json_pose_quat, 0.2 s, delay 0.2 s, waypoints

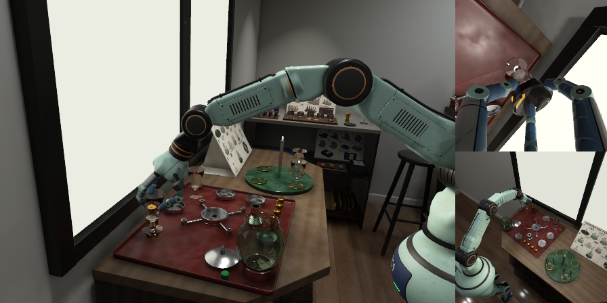R 751 134 162, 47 7 -88, 87 11 48, 51, tips 0 -33 146, 29 16 146, -30 17 146. Base. Camera 356 852 562, 25 -92 -31, -96 -27 4
{"arm": {"position": [0.751, 0.134, 0.162], "rotation": [0.159, 0.641, 0.727, 0.190], "gripper": 0.051, "thumb": [0.000, -0.033, 0.146], "index": [0.029, 0.016, 0.146], "middle": [-0.030, 0.017, 0.146]}, "base": [0.000, 0.000, 0.000]}

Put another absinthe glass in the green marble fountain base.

{"arm": {"position": [0.676, 0.071, 0.202], "rotation": [0.154, 0.662, 0.711, 0.180], "gripper": 0.036, "thumb": [0.000, -0.021, 0.142], "index": [0.012, 0.008, 0.140], "middle": [-0.013, 0.008, 0.140]}, "base": [-0.001, 0.000, 0.000]}
